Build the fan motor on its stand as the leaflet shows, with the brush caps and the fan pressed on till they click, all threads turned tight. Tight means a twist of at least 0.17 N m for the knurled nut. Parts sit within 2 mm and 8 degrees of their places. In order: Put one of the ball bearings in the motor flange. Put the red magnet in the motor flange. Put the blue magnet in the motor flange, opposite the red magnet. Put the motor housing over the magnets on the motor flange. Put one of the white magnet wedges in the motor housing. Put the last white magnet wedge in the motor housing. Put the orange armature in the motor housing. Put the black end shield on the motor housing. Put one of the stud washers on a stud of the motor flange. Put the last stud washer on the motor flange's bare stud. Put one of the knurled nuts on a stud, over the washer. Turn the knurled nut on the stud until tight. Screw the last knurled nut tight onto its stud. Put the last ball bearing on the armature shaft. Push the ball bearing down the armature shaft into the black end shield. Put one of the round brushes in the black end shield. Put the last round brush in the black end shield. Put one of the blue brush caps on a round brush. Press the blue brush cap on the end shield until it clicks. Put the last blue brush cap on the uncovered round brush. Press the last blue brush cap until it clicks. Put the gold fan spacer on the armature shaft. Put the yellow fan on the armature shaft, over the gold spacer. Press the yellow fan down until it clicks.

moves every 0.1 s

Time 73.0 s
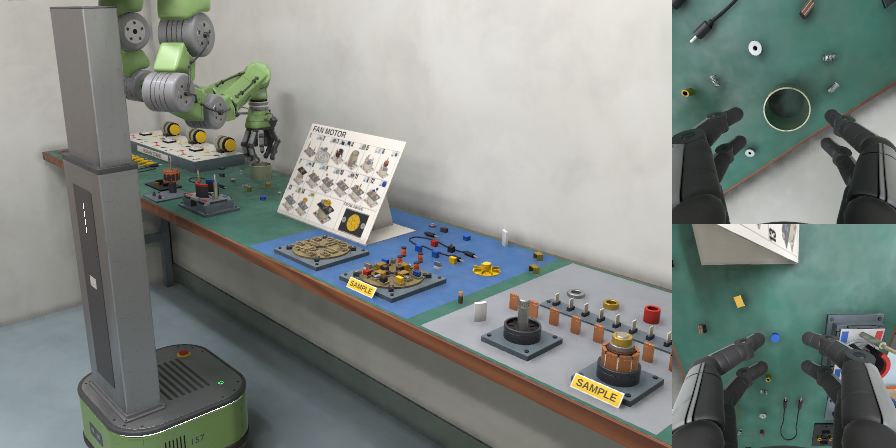C518 R438626809500600499424500435040t519472647i518528647m482528646r482472646e408579740 L425634894500600501502499600089t518553647i518447646m482447647r482553647e373581838

L499521504
L498513501
L499504499500500500500
hold
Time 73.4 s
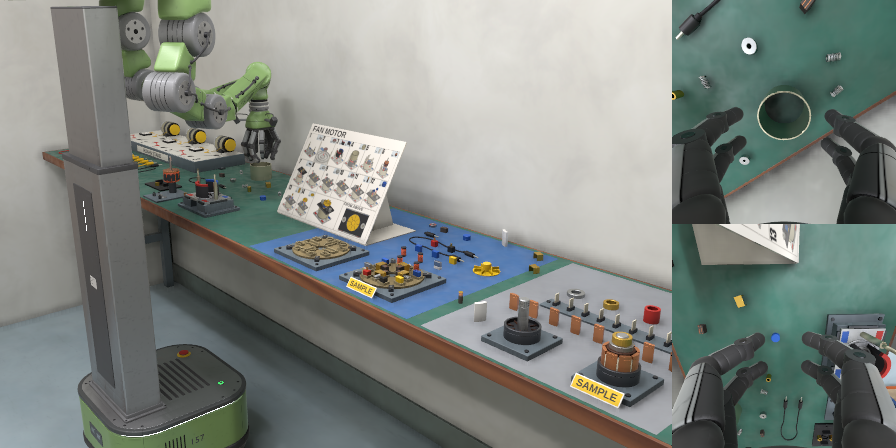C518 R438626809500600499424500435040t519472647i518528647m482528646r482472646e408579740 L425641895500600500501500600089t518553647i518447646m482447647r482553647e373583839

hold
hold
hold
L500508499e501497500
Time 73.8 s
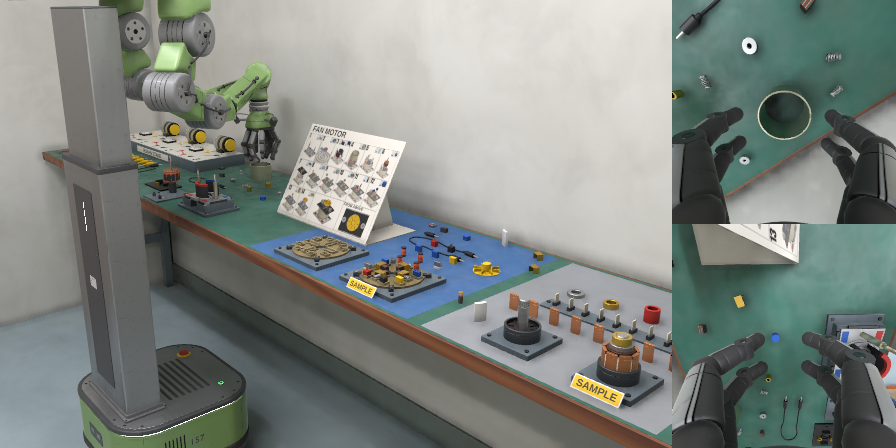C518 R438626809500600499424500435040t519472647i518528647m482528646r482472646e408579740 L425641895500600500501500600089t518553647i518447646m482447647r482553647e373583839

L501518499
L501525499
L501526499
L500520499
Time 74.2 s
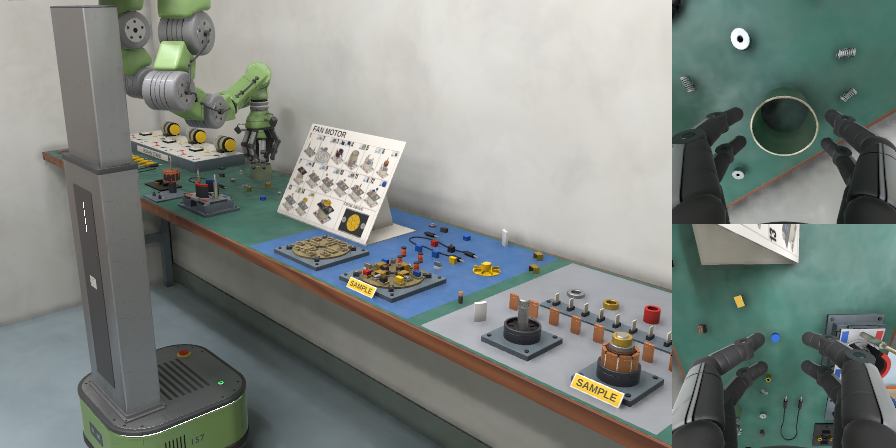C518 R438626809500600499424500435040t519472647i518528647m482528646r482472646e408578740 L426650895500600499501501600089t518553647i518447646m482447647r482553647e373584839

L500512499
L500505499
hold
hold
Lt500497499i500503500m500502500r500497500
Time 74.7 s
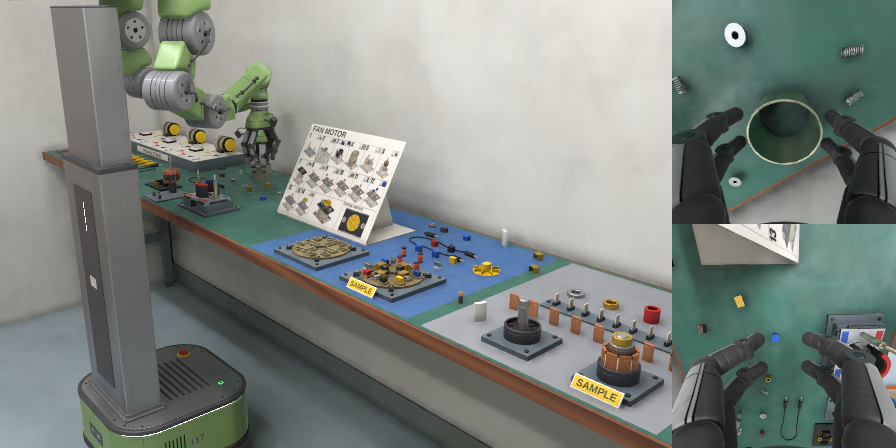C518 R438626809500600499424500435040t519472647i518528647m482528646r482472646e408578740 L426654895500600500501500600089t518553647i518447646m482447647r482553647e373585839

Lt500492499i500509500m500508500r500492500
Lt500489500i500513500m500512500r500488500
Lt500491500i500513500m500512500r500488500
Lt500494500i500505500m500510500r500490500
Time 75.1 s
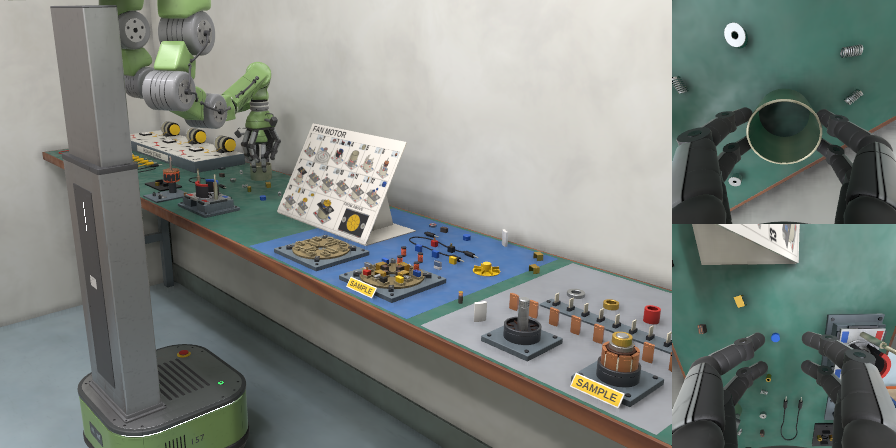C518 R438626809500600499424500435040t519472647i518528647m482528646r482472646e408578740 L426654895500600500501500600069t518543647i518458646m482457647r482543647e373585839

L499499499t500507500i500501500m500501500r500499500
Lt500498500i500515499m500513499r500486499
Lt500487499i500528495m500527495r500473495
Lt500478497i500536491m500535491r500463491
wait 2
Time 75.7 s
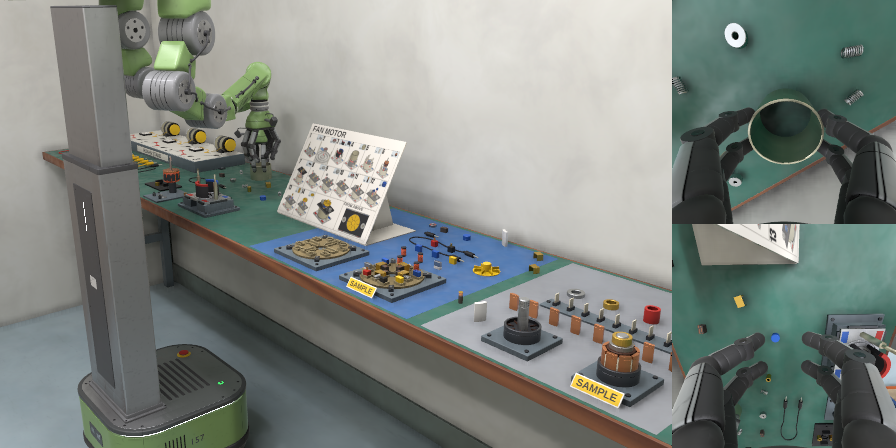C518 R438626809500600499424500435040t519472647i518528647m482528646r482472646e408578740 L426654895500600500501500600066t519543647i518461646m482462647r482543647e373585839

hold
R490502490500498500500 L500485499
R480505482500497500500e490508481 L497471500500498500500
R477507479500496500500e489512477 L486459503500490500500
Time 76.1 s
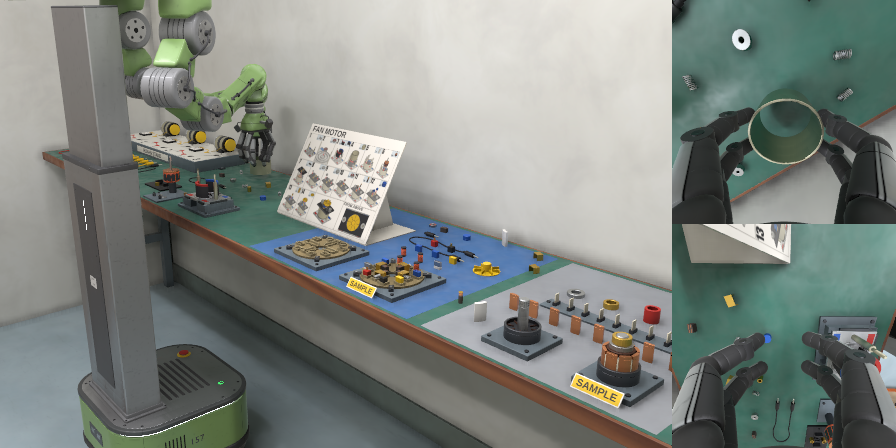C518 R434627806500600499425500434040t519472647i518528647m482528646r482472646e406580736 L426648896500600500500500600066t519543647i518461646m482462646r482543647e373584839

R480507482500496500500e492508481 L472456507500480500500e487493500
R488505489500497500500 L457464512500472500500
L447476516500468500500
L442482518499465501500
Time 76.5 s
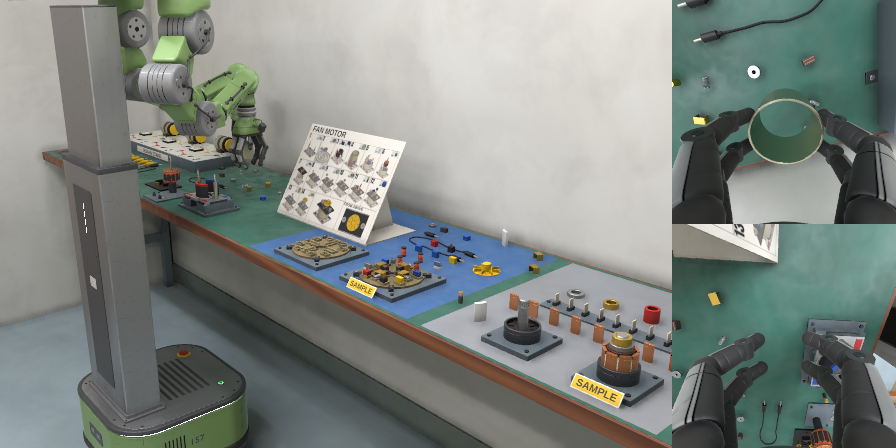C518 R429629801500600499428500430040t519472647i518528647m482528646r482472646e403582730 L407633901501600501459500591066t519543647i518461646m482462646r482543647e365582838

L441482519499463501500
L441483518500461501500
L441483517500459501500
L441482516500458500500
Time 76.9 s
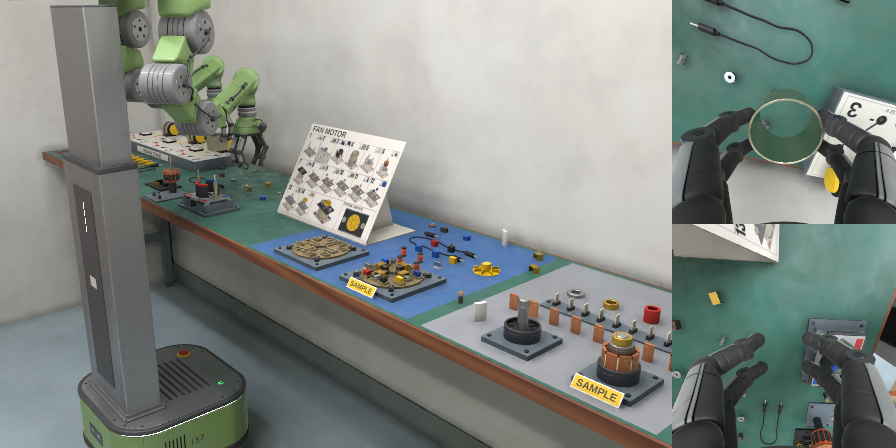C518 R429629802500600499428500431040t519472647i518528647m482528646r482472646e404582731 L382627909500600500416500554066t519543647i518461646m482462646r482543647e355578838

L441482517500459500500
L442483517500460501500
L442483517500462501500
L443482517500465501500
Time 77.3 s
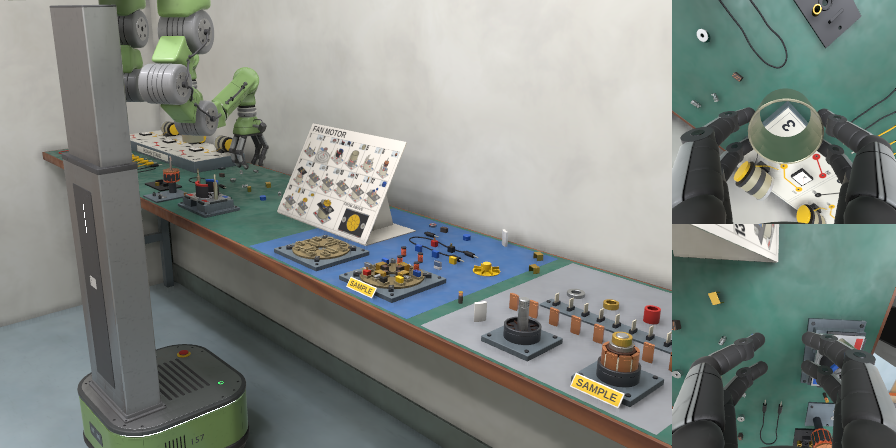C518 R429629802500600499428500431040t519472647i518528647m482528646r482472646e404582731 L361621915501600500400501507066t519543647i518461646m482462646r482543647e346573841

L446483515500467501500
L457486512500470501500
L470489508501475501500
L485493503501485501500
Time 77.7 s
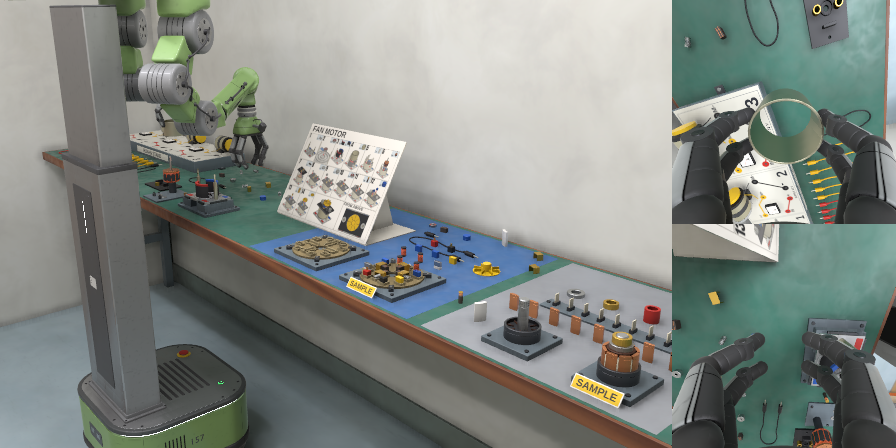C518 R429629802500600499428500431040t519472647i518528647m482528646r482472646e404582731 L342616921500600500407500464066t519543647i518461646m482462646r482543647e340567845

L495496500
R500500498
hold
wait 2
L500498498
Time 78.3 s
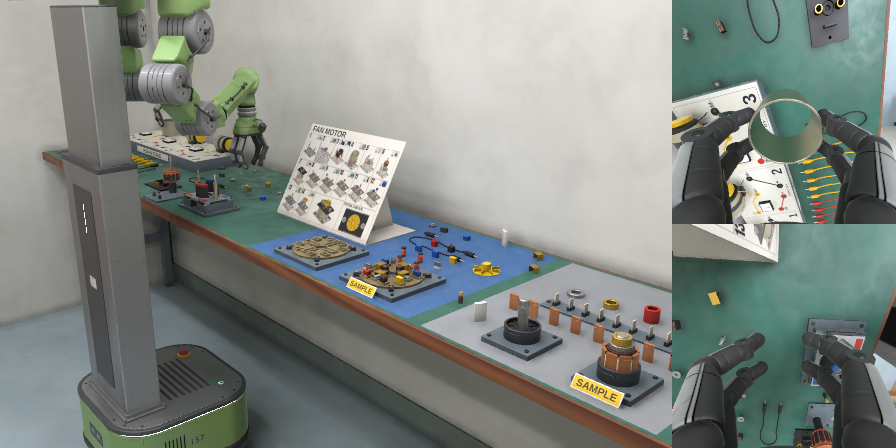C518 R429629802500600499428500431040t519472647i518528647m482528646r482472646e404582730 L341615921500600500409500459066t519543647i518461646m482462646r482543647e340567845

hold
hold
L500498498 B500498500
L500498498 B498493500
B496485500
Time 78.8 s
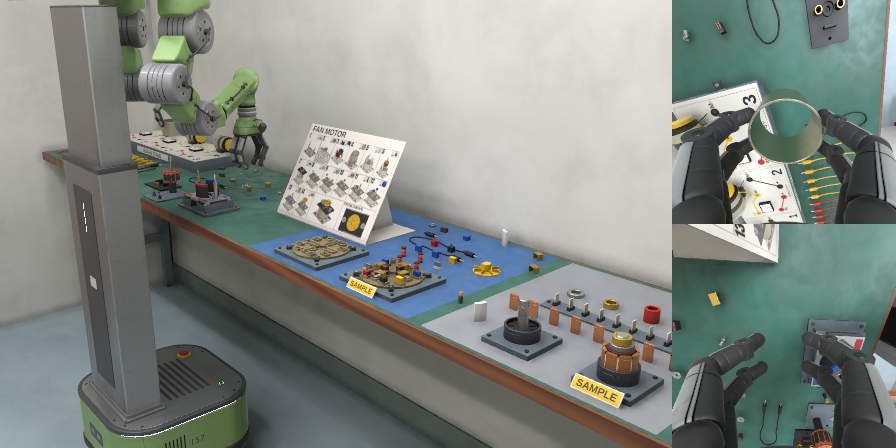C518 R429629801500600499428500431040t519472647i518528647m482528646r482472646e404582729 L341616920500600500409500459066t519543647i518461646m482462646r482543647e341567844

B493477500
Li501533491m501532492r501463491 B491469500
R501499495 B489462500
B488455500
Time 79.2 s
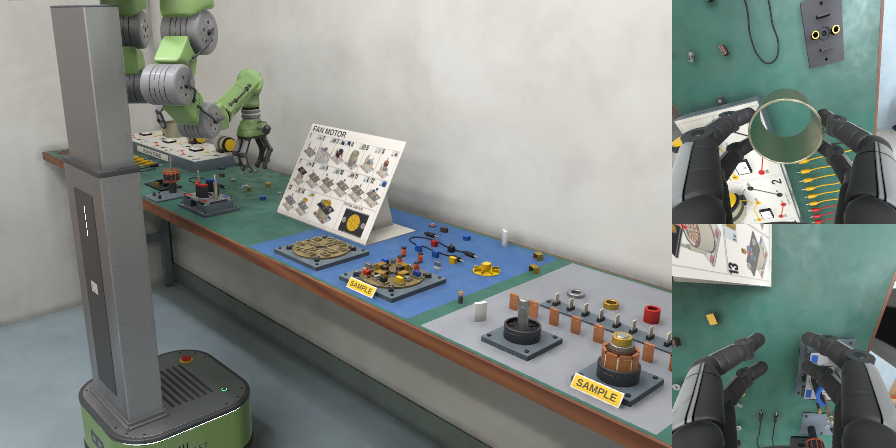C518 R434629789500600499428500431040t519472647i518528647m482528646r482472646e409582717 L346615909500600500409500459066t519543647i518461646m482462647r482543647e346567832

B486449500
B484444500
Li501533491m501531492r501463491 B483440500
Li501533491m501531492r501463491 B482436500
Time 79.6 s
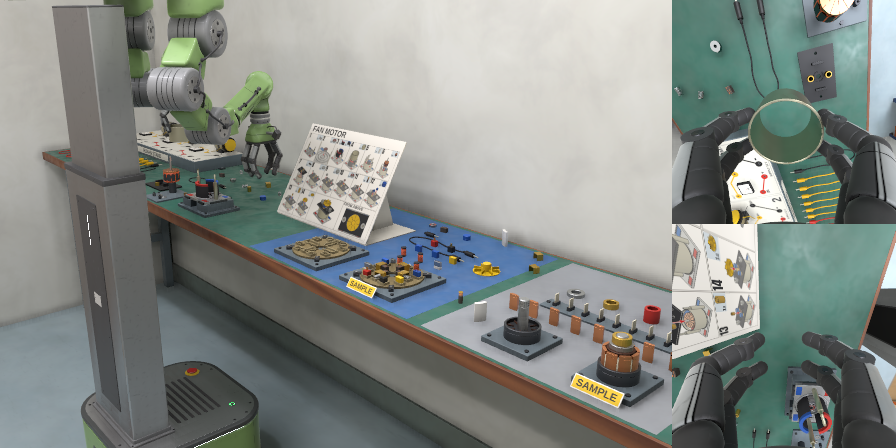C518 R444629767500600499428500431040t519472647i518528647m482528646r482472646e419582696 L356615887500600500409500459066t519543647i518461646m482462646r482543647e355567810

Li501533491m501531492r501463491 B481432500
Li501533491m501531492r501463491 B481430500
Li501533491m501531492r501463491 B480429501
Li501533491m501531492r501463491 B480429501
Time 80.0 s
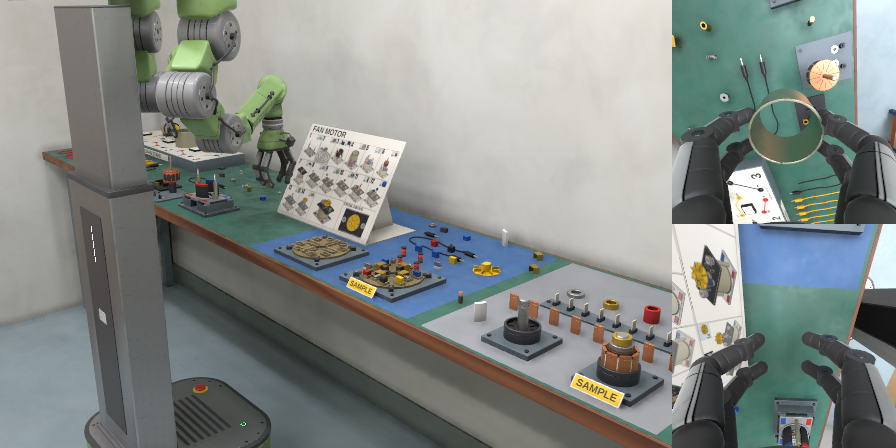C518 R455629743500600499428500431040t519472647i518528647m482528646r482472646e431582668 L367615862500600500409500459066t519543647i518461646m482462646r482543647e367567783

Li501533491m501531492r501463491 B480430500
Li501533491m501531492r501463491 B481431500
Li501533491m501531492r501463491 B482434500
Li501533491m501531492r501463491 B483437500
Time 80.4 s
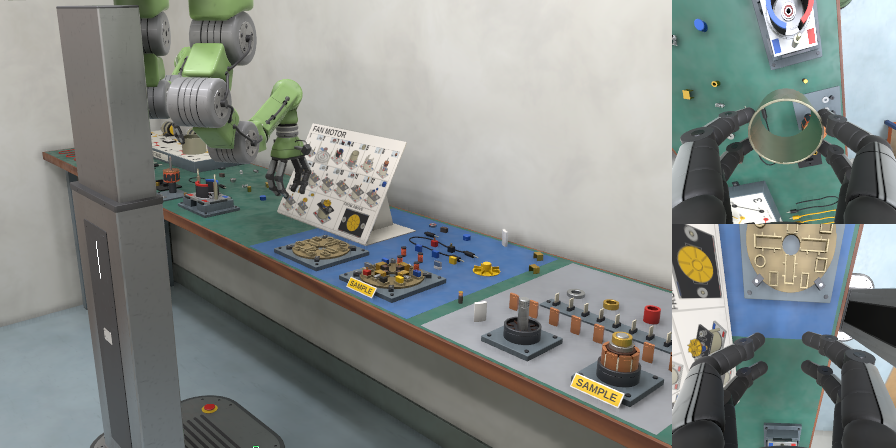C518 R468629712500600499428500430040t519472647i518528647m482528646r482472646e443582641 L380615831500600500409500459066t519543647i518461646m482462646r482543647e379567755

Li501533491m501531492r501463491 B484442500
Li501533491m501531492r501463491 B485447500
Li501533491m501531492r501463490 B486453500
Li501533491m502531492r501463490 B488459500
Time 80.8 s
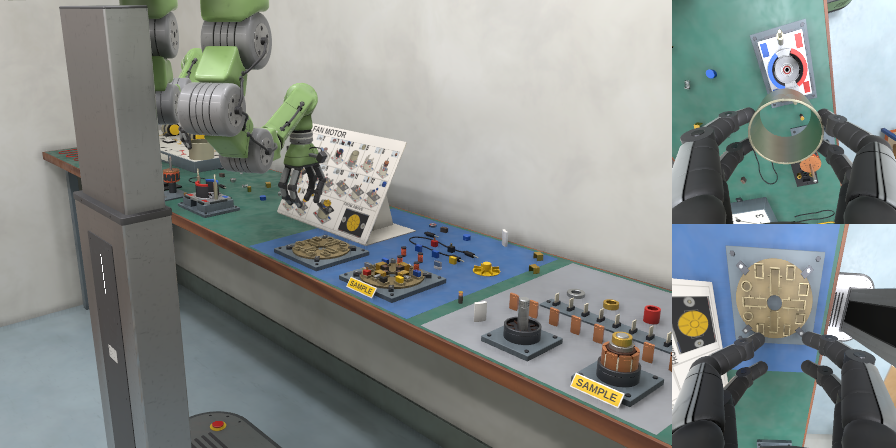C518 R477629692500600499428500430040t519472647i518528647m482528646r482472646e453582619 L389615811499600500409500459066t519543647i518461646m482462646r482543647e389567734

Li502533491m502531492r502463491 B490466500
Li502533491m502532492r502463491 B493473500
Li502533491m502532492r502463491 B495481500
Li502533491m502531492r502463491 B497489500
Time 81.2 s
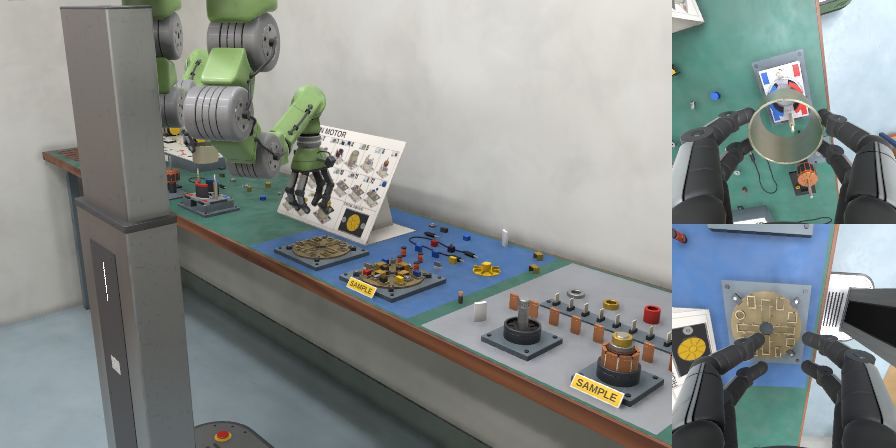C518 R483629678500600499428500430040t519472647i518528647m482528646r482472646e458582608 L395615798499600500409500459066t519543647i518461646m482462647r482543647e394567722

L499500501i502533491m502531492r502463491
Li502533491m502531492r502463491
Li502533491m502531492r502463491
Li502533491m502531492r502463491
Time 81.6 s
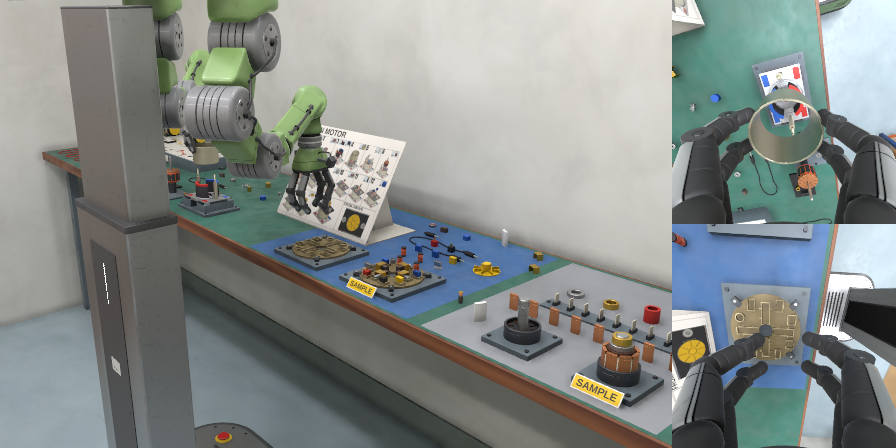C518 R483629678500600499428500430040t519472647i518528647m482528646r482472646e458582607 L395615797499600500409500459066t519543647i518461646m482462646r482542647e395567721

Li502533491m502531492r502463491
Li502533491m502531492r502463491
Li502533491m502531492r502463491
Li502533491m502531492r502463491
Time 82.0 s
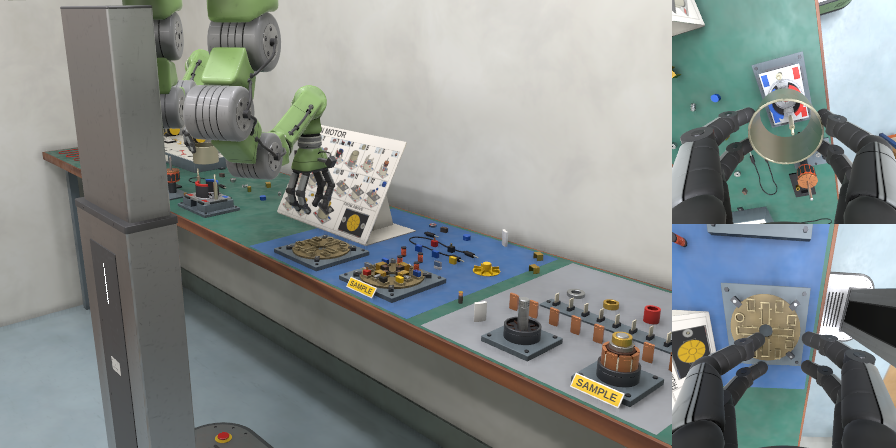C518 R483629678500600499428500430040t519472647i518528647m482528646r482472646e458582607 L395615797499600500409500459066t519543647i518461646m482462646r482542647e395567721

Li502533491m502531492r502463491
Li502533491m502531492r502463491
Li502533491m502531492r502463491
L500499498i502533491m502531492r502463491
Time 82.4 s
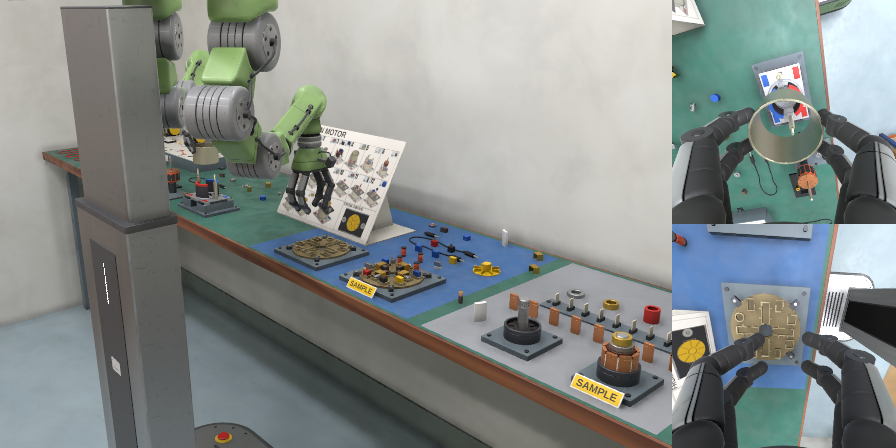C518 R483629678500600499428500430040t519472647i518528647m482528646r482472646e458582607 L395615797500600500409500459066t519543647i518461646m482462646r482542647e394567721

L500500498i502533491m502531492r502463491
L499502499i502533491m502531492r502463491
L498502499500499500500t499481497i502533491m502531492r502463491
L498503499i502533491m502531492r502463491
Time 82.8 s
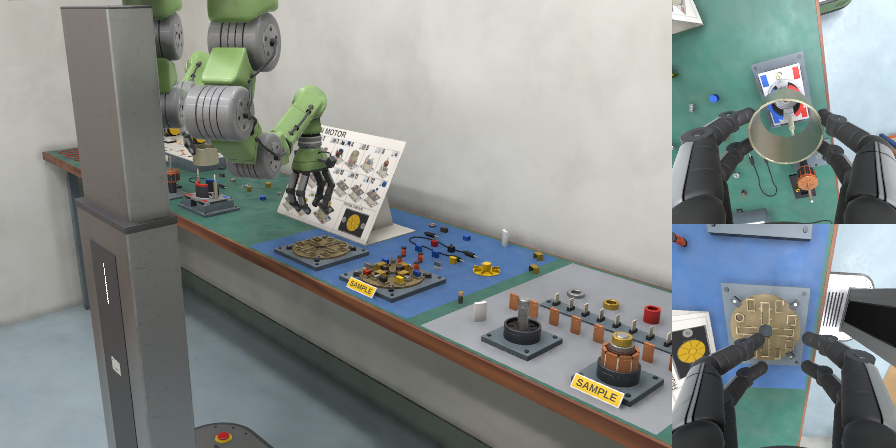C518 R483629678500600499428500430040t519472647i518528647m482528646r482472646e458582607 L395616797500600500409500459066t519543647i518461646m482462646r482542647e394568721

L498505499i502533491m502531492r502463491
L499513499i502533491m502532492r502464491
L499520499i502533491m502532492r502464491
L499523499i502533491m502531492r502464491
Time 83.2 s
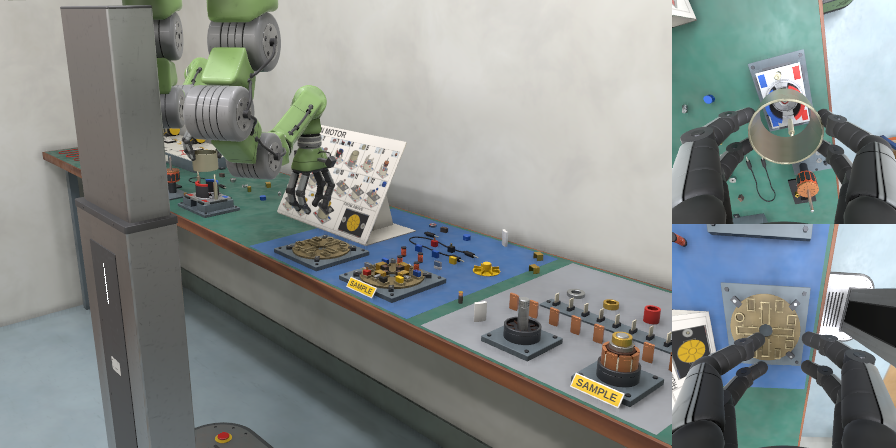C518 R483629678500600499428500430040t519472647i518528647m482528646r482472646e458582607 L395621798500600500409500458066t519543647i518461646m482462647r482543647e394571721

L499520499i502533491m502531492r502464491
L500512499i502533491m502531492r502464491
Li502533491m502532492r502464491
L500499498i502533491m502532492r502463491
